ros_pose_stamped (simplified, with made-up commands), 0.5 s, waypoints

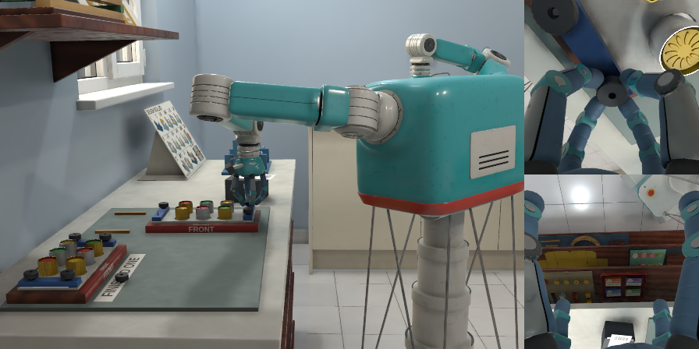R 281 -266 258, 0 0 -100, 0 100 0, 126, tips 0 -73 123, 72 0 123, 0 72 123, -72 0 123. L 409 296 64, 0 0 -100, 45 89 0, 22, tips 0 19 123, 18 0 123, 0 -17 122, -18 0 122. Base. Camera -836 1260 457, 76 -62 -20, -63 -77 -2
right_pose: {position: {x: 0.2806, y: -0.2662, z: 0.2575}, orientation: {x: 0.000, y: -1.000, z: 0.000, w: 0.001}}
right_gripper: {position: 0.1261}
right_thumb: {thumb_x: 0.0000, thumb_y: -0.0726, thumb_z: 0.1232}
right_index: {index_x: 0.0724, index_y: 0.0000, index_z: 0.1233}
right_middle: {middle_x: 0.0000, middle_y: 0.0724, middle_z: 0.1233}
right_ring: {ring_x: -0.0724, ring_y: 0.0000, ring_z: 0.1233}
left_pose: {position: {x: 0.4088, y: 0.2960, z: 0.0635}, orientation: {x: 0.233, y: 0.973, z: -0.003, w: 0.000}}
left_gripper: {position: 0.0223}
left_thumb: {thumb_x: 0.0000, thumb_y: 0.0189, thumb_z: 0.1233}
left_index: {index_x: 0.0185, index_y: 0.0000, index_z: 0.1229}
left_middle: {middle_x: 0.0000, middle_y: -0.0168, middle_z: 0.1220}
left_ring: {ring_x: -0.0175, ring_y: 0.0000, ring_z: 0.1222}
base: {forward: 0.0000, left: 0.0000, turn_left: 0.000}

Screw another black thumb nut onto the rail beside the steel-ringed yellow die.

right_pose: {position: {x: 0.2805, y: -0.2663, z: 0.2576}, orientation: {x: 0.000, y: -1.000, z: 0.000, w: 0.000}}
left_pose: {position: {x: 0.4093, y: 0.2953, z: 0.0635}, orientation: {x: 0.737, y: 0.676, z: 0.000, w: 0.004}}
left_gripper: {position: 0.0053}
left_thumb: {thumb_x: 0.0000, thumb_y: -0.0039, thumb_z: 0.1103}
left_index: {index_x: -0.0098, index_y: 0.0000, index_z: 0.1037}
left_middle: {middle_x: 0.0000, middle_y: 0.0092, middle_z: 0.1049}
left_ring: {ring_x: 0.0090, ring_y: 0.0000, ring_z: 0.1049}
